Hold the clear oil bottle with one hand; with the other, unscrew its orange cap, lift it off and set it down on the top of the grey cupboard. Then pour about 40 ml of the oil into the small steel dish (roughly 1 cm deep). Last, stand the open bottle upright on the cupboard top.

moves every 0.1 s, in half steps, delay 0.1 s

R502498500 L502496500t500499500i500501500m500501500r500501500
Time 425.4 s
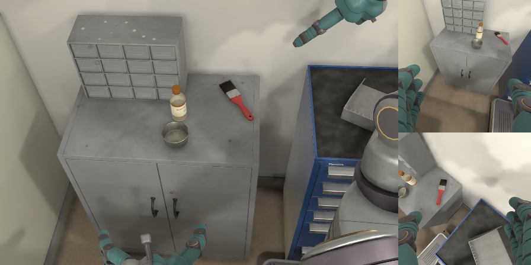C552 R590728525469585543581499559202t500381732i537616735m500616735r463616735e659600400 L461758363485556581598500518202t500620732i537383734m500383734r463383734e538619284

R502498500500498500500t500506500i500494500m500494500r500494500 L501498506t500494500i500506500m500506500r500506500
R500498500500494500500t500511500i500489500m500489500r500489500 L502500516502502500500t500488500i500512500m500512500r500512500
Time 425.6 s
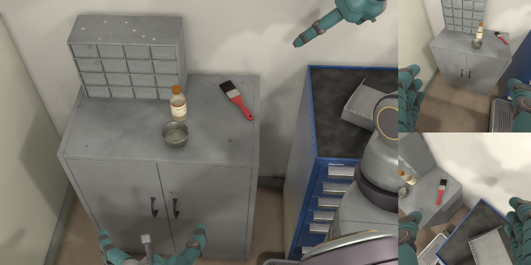C552 R589728525469585543581499559202t500381732i537616735m500616735r463616735e659600400 L460758362485556581598500518202t500619732i537384735m500384735r463384735e538619284

R494500499498486499500t500511500i500489500m500489500r500489500 L501506537502504500500t500489500i500512500m500512500r500512500
R487500499495478497500t500509499i500489499m500489499r500489499 L500512558504506501500t500490500i500511500m500511500r500511500
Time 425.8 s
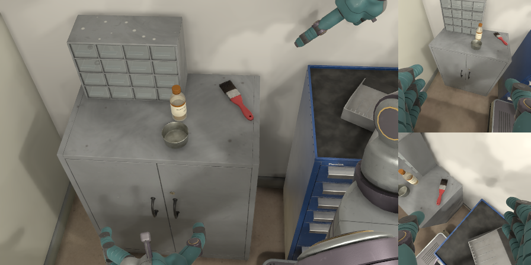C552 R589728525468585543579499561195t500387733i537610735m500610735r463610735e660600401 L460759364486556582598499518195t500613732i537390735m500390735r463390735e537619285

R479504499495472495500t500507499i500489499m500489499r500489499 L498518577506508501500t500493500i500511500m500511500r500511500
R469504499495466495500t500506500i500489500m500489500r500489500 L497520587508508500500t500494500i500511500m500511500r500511500
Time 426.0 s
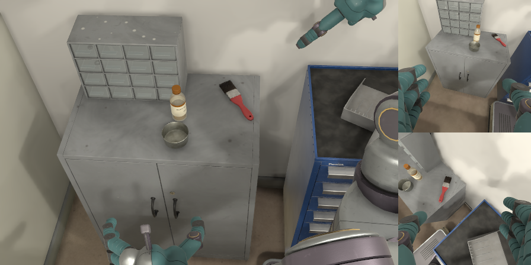C552 R587729525465586537572499569179t500394732i537601735m500601735r463601735e663601405 L460761372489554583599499514178t500606732i537399735m500399735r463399735e533621286

R458506496495464495500t500506500i500488500m500488500r500488500 L496522594508510500500t500494500i500511500m500511500r500511500
R450508496495464495500t500508500i500487500m500487500r500487500 L497522596508510500500t500493500i500511500m500511500r500511500
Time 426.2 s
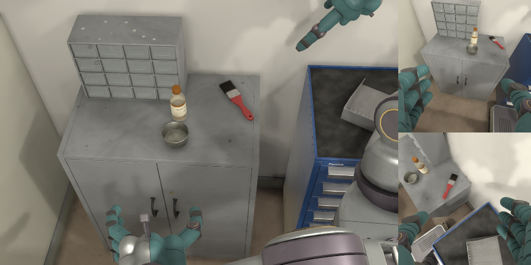C552 R583729524462587531562499578168t500398732i537594734m500594734r463594734e667602411 L460763382492552585599498510167t500602733i537406735m500406735r463406735e528625289

R442510492496464493500t500508500i500488500m500488500r500488500 L495520596506508501500t500492500i500511500m500511500r500511500e448540540
R436510489496464493500t500509499i500488500m500488500r500488500 L497520596507508502500t500491499i500511500m500511500r500511500e451540543
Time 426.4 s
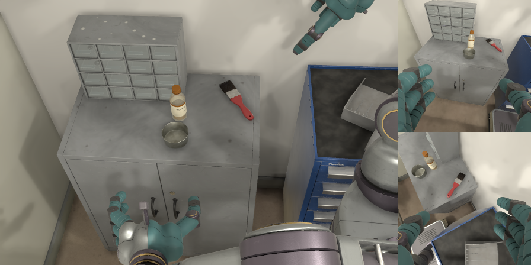C552 R577731524461589524551500586155t500402732i537586734m500586734r463586734e668603419 L459766392497550587600497506157t500598733i537413735m500413735r463413735e522630293

R425512488496466493500t500509499i500487500m500487500r500487500 L496520594509508502500t500491499i500512500m500512500r500512500e451546543
R414514486496466493500t500510500i500488500m500488500r500488500 L496522594508508500500t500491499i500512500m500512500r500512500
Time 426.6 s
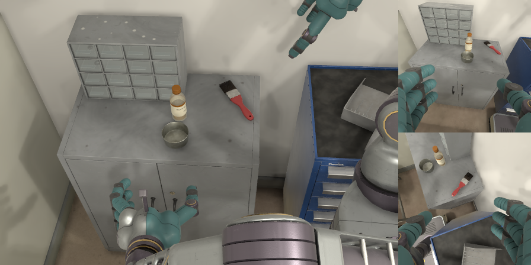C552 R569732522461591517539499592143t500407732i537579734m500579734r463579734e667602428 L459768403500547588600497501145t500593732i537420735m500420735r463420735e516634298

R404516485496468493500t500511500i500488500m500488500r500488500 L494522594508506500500t500490500i500512500m500512500r500512500
R399516484498470492500t500511500i500488500m500488500r500488500 L495520596509508502500t500490500i500512500m500512500r500512500
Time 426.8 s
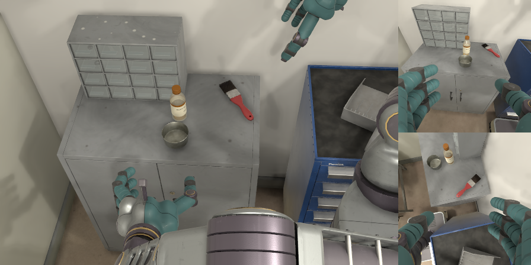C552 R559734521463592510527500596130t500412732i537571734m500571734r463571734e661602438 L459771413504545589600496497132t500588732i537427735m500427735r463427735e511639303

R397516482498476492500t500512500i500488500m500488500r500488500 L496522592509508502500t500489500i500505500m500505500r500505500
R396516480498482492500t500512500i500488500m500488500r500488500 L496522592508508500500t500488500i500505500m500505500r500505500
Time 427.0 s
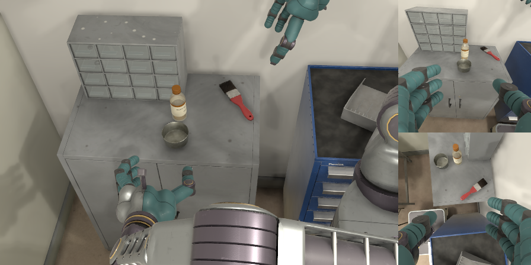C552 R551736520465593506518500598120t500417732i537566734m500566734r463566734e652600447 L458773422506543590600497494123t500583732i537433735m500433735r463433735e506645308

R396516478501488494500t500512500i500488500m500488500r500488500 L496522592508506500500t500488500e462558555
R394516481501492494500t500511500i500488500m500488500r500488500 L496520594509506502500t500489500e465560560
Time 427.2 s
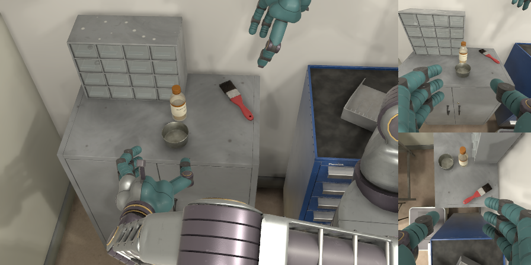C552 R537739517469595502510501600103t500426732i537557734m500557734r463557734e641599453 L458776434512540591599496489111t500575732i537436735m500436735r463436735e502651313

R396516480501498494500t500512500i500488500m500488500r500488500 L496520594509508502500t500498500i500502500m500502500r500502500
R396516480501502494500t500512500i500488500m500488500r500488500 L496522594508508500500t500490499i500507499m500507499r500507499
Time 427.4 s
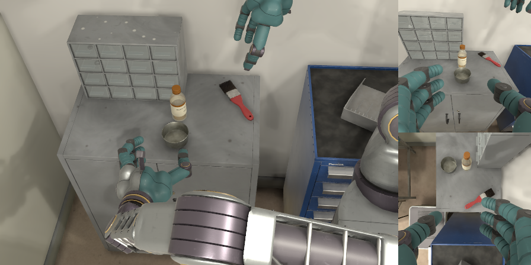C552 R528741516472596501508501600093t500431732i537551734m500551734r463551734e630599459 L457778442514538592599497486105t500570732i537437735m500437735r463437735e498657320

R396516478501508496500t500512500i500490500m500490500r500490500 L494522594508506500500t500497500i500500499m500500499r500500499
R396516478501512496500t500512500i500495500m500495500r500495500 L495520596509506502500t500491500i500503500m500503500r500503500
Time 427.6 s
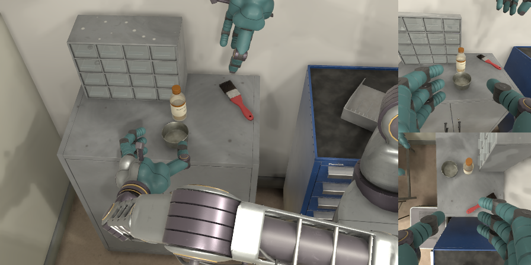C552 R514744514477597501509501600075t500439732i537542734m500542734r463542734e620600463 L457782455519534592598496481098t500566732i537440734m500440734r463440734e495664327

R396516478501516496500t500512500i500497500m500497500r500497500 L496520594509506502500t500501500i500496500m500496500r500496500
R396518480501518494500t500512500 L496520594509506502500t500501500e487576573
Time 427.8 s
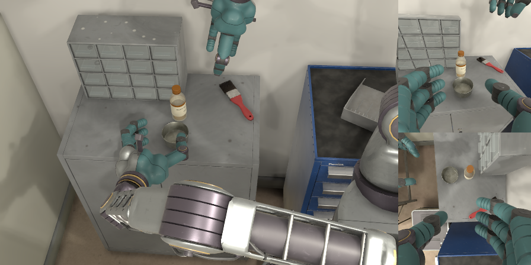C552 R502746512480598502514501599065t500446732i537539734m500539734r463539734e609602466 L456784466523532592597497477095t500563732i537440734m500440734r463440734e493672333

R394518479501522494500t500512500 L496522594508506500500i500497500m500497500r500497500
R394516479499528496500t500503499i500497500m500497500r500497500 L497526596508506500500
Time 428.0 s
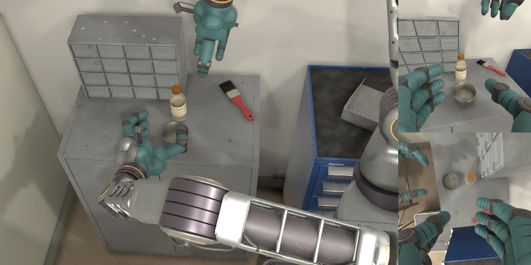C552 R491749510484599503521501598057t500452732i537538734m500538734r463538734e597604468 L456787476527529592596498473098t500564732i537438734m500438734r463438734e492680341

R396516480499532496500t500510497i500493499m500493499r500493499 L500534591509506502500
R401516481499534496500t500501500i500500501m500500501r500500501 L505540587509504502500
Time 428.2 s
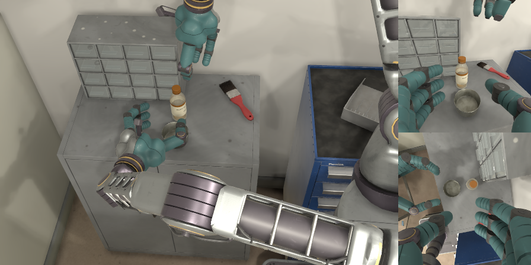C552 R479751508487599503532501595052t500456732i537537734m500537734r463537734e585607469 L456790486531526591595498468099t500565732i537437734m500437734r463437734e491689350

R411514483499532496500t500509498i500497499m500497499r500497499 L508546574508502500500
R424510484500530498500t500500501i500504500m500504500r500504500 L511550561508502500500
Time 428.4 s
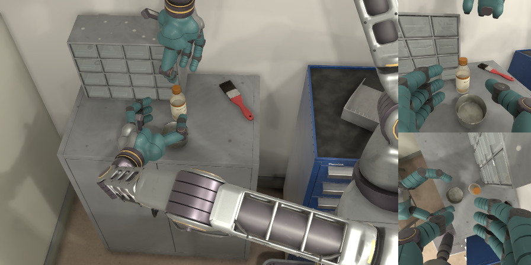C552 R469753506491599504544501590047t500459731i537535734m500535734r463535734e573612469 L457795496534524591594499465099t500565732i537437734m500437734r463437734e492700358

R448506488500522500500t500500501 L510542541506500501500
R469502491502514501500 L510526524504498501500
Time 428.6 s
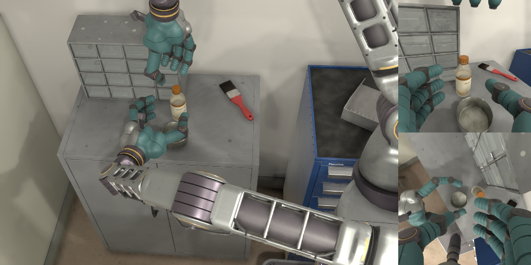C552 R461755505493600503554501584046t500461731i537536734m500536734r463536734e564616468 L458801502537522590593499462099t500565732i537437734m500437734r463437734e494711364

R489498497502508501500 L507510511
hold
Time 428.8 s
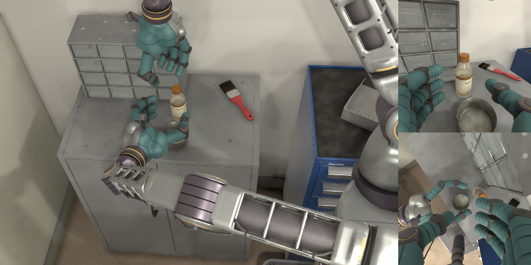C552 R458755505494600504558500582050t500460732i537538734m500538734r463538734e559618467 L459803504537521591593499462099t500565732i537437734m500437734r463437734e495717366

R501494498
hold
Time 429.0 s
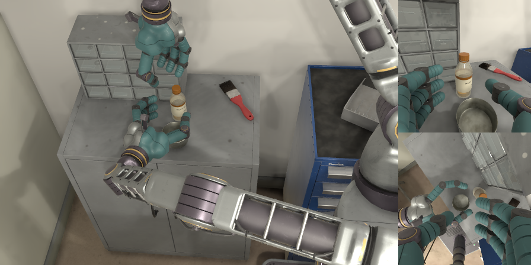C552 R458755504494600505558500581050t500460732i537538734m500538734r463538734e559618466 L459804504536521591593500463099t500565732i537437734m500437734r463437734e495718367

hold
hold
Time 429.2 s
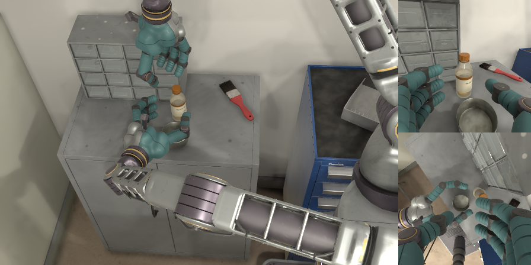C552 R458755504493600505558500581050t500460732i537538734m500538734r463538734e559618466 L459804504536521591593500464099t500565732i537437734m500437734r463437734e495717366

R503496497
R505492495 L503492495
hold
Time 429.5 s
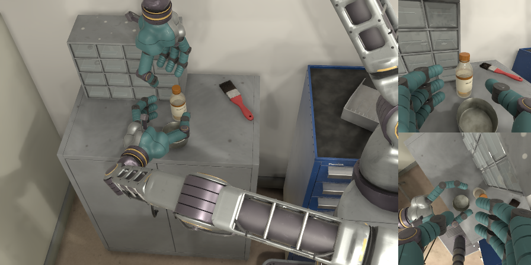C552 R458755504493600505558500581050t500460732i537538734m500538734r463538734e559618466 L459804504536521591593500464099t500565732i537437734m500437734r463437734e495717366

hold
hold
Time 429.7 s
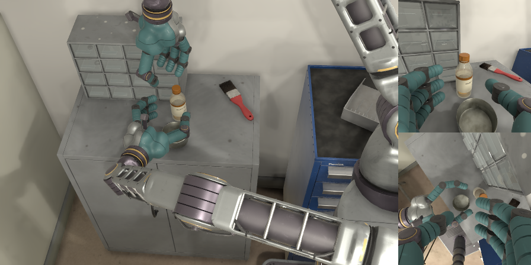C552 R458755504493600505558500581050t500460732i537538734m500538734r463538734e560617466 L459803504536521591593500464099t500565732i537437734m500437734r463437734e495717366

hold
R497498497500502500500 L505502503t500495500i500504500m500504500r500504500
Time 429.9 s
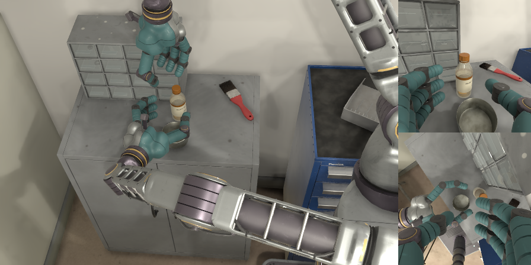C552 R458755504493600505558500581050t500460732i537538734m500538734r463538734e559617466 L459803504536521591593500464099t500565732i537437734m500437734r463437734e495717366

R488498495498506500500 L508508508i500505500m500505500r500505500
R476500494498512499500 L512518522t500495500
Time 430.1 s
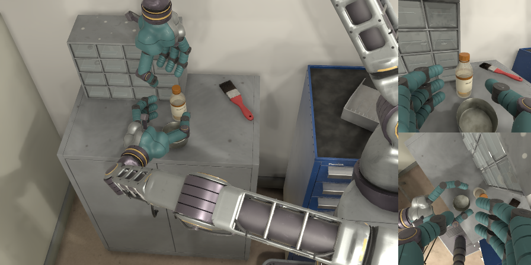C552 R458755504493600505558500581050t500460732i537538734m500538734r463538734e559618466 L459804505536521591593500464098t500564732i537438734m500438734r463438734e495717366

R465502492499520496500 L514524532t500495500i500505500m500505500r500505500
R456506488499524496500 L516528539t500495500i500505500m500505500r500505500
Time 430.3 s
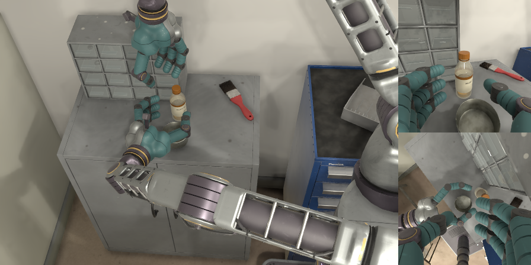C552 R455755504494600504562501579050t500460732i537538734m500538734r463538734e556619466 L460806507536521591593500463091t500561732i537441734m500441734r463441734e496720368

R452508489497526497500 L516526539t500495500i500505500m500505500r500505500
R454506491497528497500 L518518539t500495500i500505500m500505500r500505500
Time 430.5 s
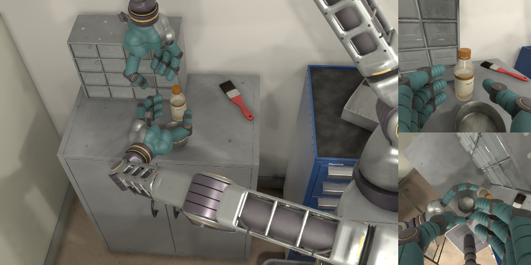C552 R449756503497600503571500571050t500460732i537538734m500538734r463538734e551622465 L461810512537521591593499463085t500558732i537445734m500445734r463445734e498725372

R459504492498526499500 L519512535t500495500i500505500m500505500r500505500
R469502489498524499500 L515506527t500495500i500505500m500505500r500505500
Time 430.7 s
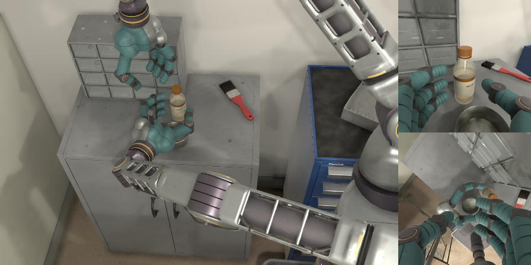C552 R444758502499600502578500563050t500460732i537538734m500538734r463538734e545627464 L463812517537521591593499463080t500555732i537447734m500447734r463447734e501730375

R478500493500520500500 L511500518t500495500i500505500m500505500r500505500
R486498493500514500500 L509498510t500495500i500505500m500505500r500505500
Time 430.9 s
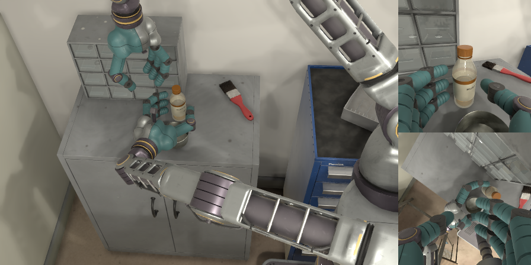C552 R441758501500600500583499556050t500460732i537538734m500538734r463538734e540630463 L464814520536521591593500463074t500553732i537450734m500450734r463450734e502733377

R493496498500508500500 L507496504t500495500i500505500m500505500r500505500
R500498498500504502500 Lt500495500i500505500m500505500r500505500
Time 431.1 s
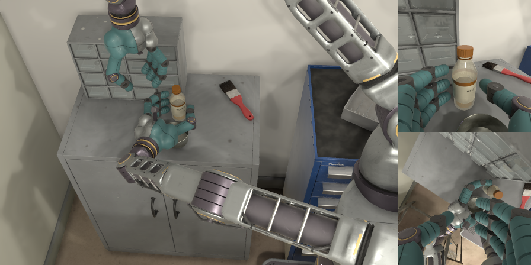C552 R439758501501600500585499552050t500460732i537538734m500538734r463538734e538632462 L465814521536521591593500463070t500551732i537452734m500452734r463452734e503733378

L504494499t500495500i500505500m500505500r500505500
Lt500495500i500505500m500505500r500505500
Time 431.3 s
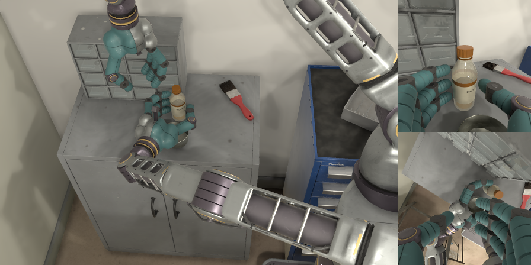C552 R439759501501600500586499551050t500460732i537538734m500538734r463538734e538633462 L465814521536521591593500464064t500548732i537455734m500455734r463455734e503733379

Lt500495500i500504500m500504500r500504500
Lt500495500i500504500m500504500r500504500
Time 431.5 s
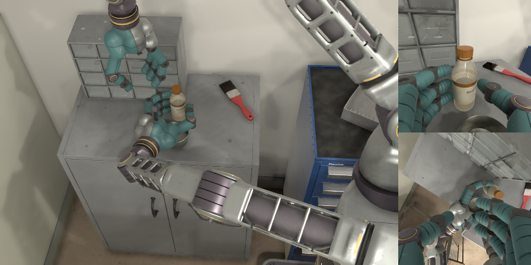C552 R439759501500600500586500551050t500460732i537538734m500538734r463538734e538632462 L465814521536521591593500464057t500544732i537459734m500459734r463459734e503733379

Lt500495500i500504500m500504500r500504500
Lt500500499i500504500m500499500r500504500
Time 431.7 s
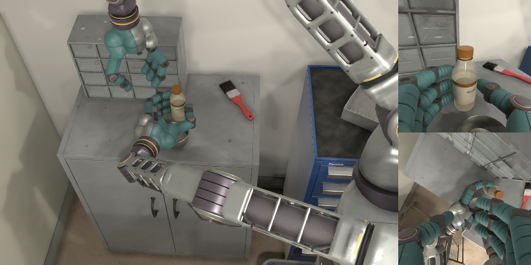C552 R439759501500600500586500551050t500460732i537538734m500538734r463538734e538632462 L465814521536521591593500464054t500542732i537461734m500460734r463460734e503733379

Lt500501500i500504500m500499500r500499500
Lt500497499i500501500m500501500r500501500
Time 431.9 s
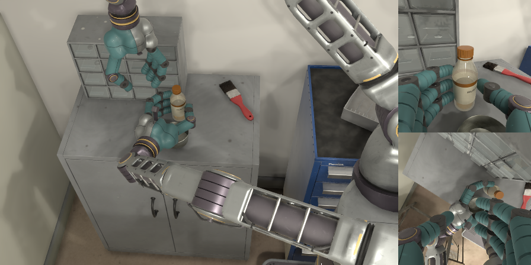C552 R439759501500600500586500551050t500460732i537538734m500538734r463538734e538632462 L465814521536521591593500464055t500543732i537463734m500460735r463461735e503733379

L505494495t500490498i500502499m500505499r500503499
Lt500484496i500505498m500508498r500507498
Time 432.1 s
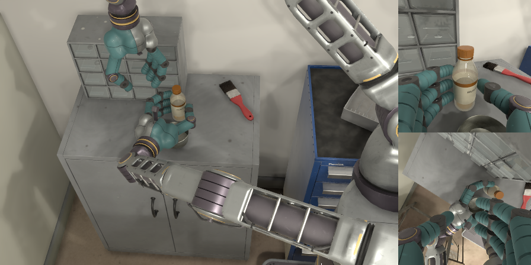C552 R439759501500600500586500551050t500460732i537538734m500538734r463538734e538632462 L465814521536521591593500464054t500543732i537463735m500460735r463461735e503733379

Lt500483496i500507498m500508498r500508498
Lt500485496m500508498r500508498
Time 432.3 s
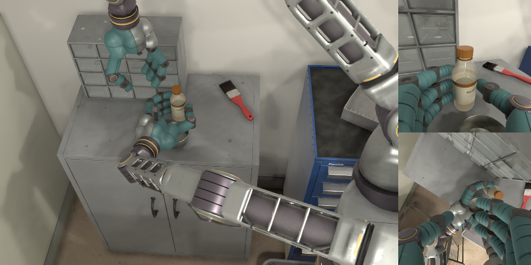C552 R439759501500600500586500551050t500460732i537538734m500538734r463538734e538632462 L465814521536521591593500464051t500540732i537463734m500461734r463461734e503733378

hold
L503490497
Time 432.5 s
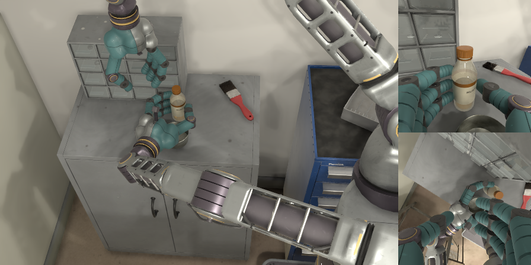C552 R439759501500600500586500551050t500460732i537538734m500538734r463538734e538632462 L465814521536521591593500464051t500540732i537463734m500461734r463461734e503733378

R503494497 L503482497
L499470496
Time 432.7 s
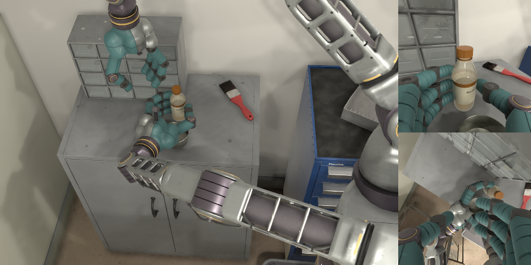C552 R439759501500600500586500551050t500460732i537538734m500538734r463538734e538632462 L465813521536521591593500464051t500540732i537463734m500461734r463461734e503732378

R501498496500502500500 L490458494500498500500e499478504
R501508494500506500500 L473458492500496500500
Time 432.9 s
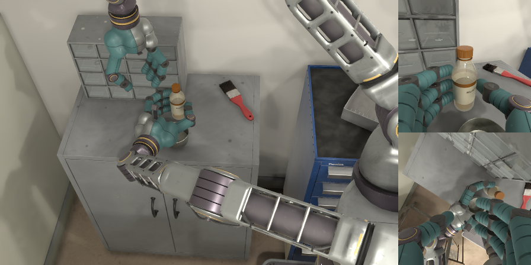C552 R439758501500600500586500551050t500460732i537538734m500538734r463538734e538632462 L465811521535521591593500464051t500540732i537463734m500461734r463461734e502730378

R499518494500510500500 L453472493500492500500
R498526492500512500500 L439490486500488500500
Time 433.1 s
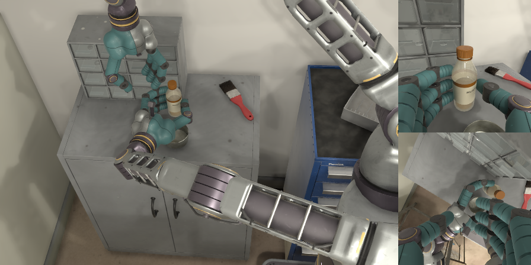C552 R439759501500600500587500549050t500460732i537538734m500538734r463538734e537632462 L462807521534521592594500466051t500540732i537463734m500461734r463461734e501726378

R498532492500514500500 L436494481502486500500
R498536492500512500500 L441494469504486501500
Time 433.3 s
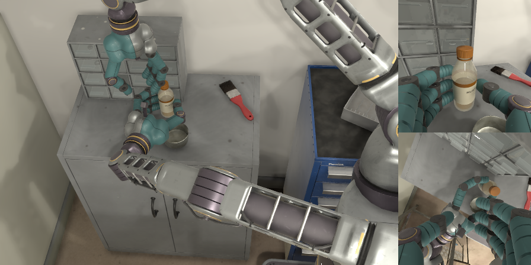C552 R438763500500600500589500545050t500460732i537538734m500538734r463538734e536634462 L455806520530521593595499469051t500540732i537463734m500461734r463461734e501728377

R501536494500508502500 L453494458502486501500
R501532496500506502500 L461494444502486500500
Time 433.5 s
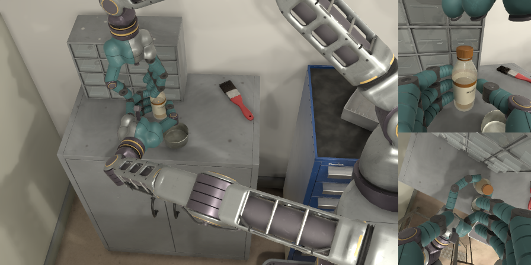C552 R438768500501600500592499540050t500460732i537538734m500538734r463538734e534636461 L447806517525520595597500475051t500540732i537463734m500461734r463461734e500730375

R503528495500504502500 L472492435502488500500
R503526497 L480496435500492500500
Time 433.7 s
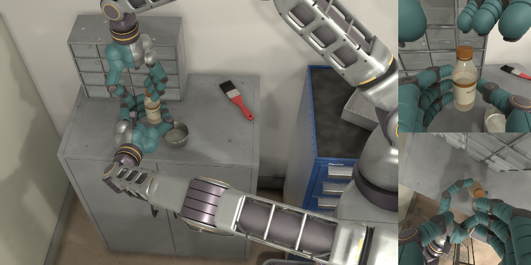C552 R438772500501600499593500538050t500460732i537538734m500538734r463538734e533637461 L442806511520519596598500480051t500540732i537463734m500461734r463461734e497726369

R501524498 L487494439500494500500
R501520498 L493494454500496500500
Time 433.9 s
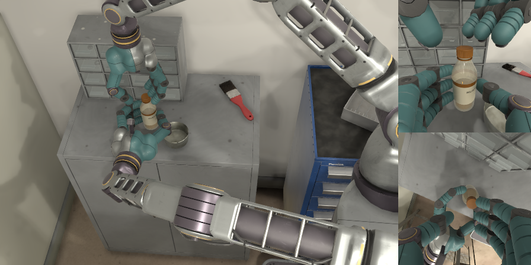C552 R438775499500600500593500537050t500460732i537538734m500538734r463538734e532638462 L440806504516519597599500483051t500540732i537463734m500461734r463461734e494722363

R503516497 L496494468500498500500e496498491
R503514497 L500496482
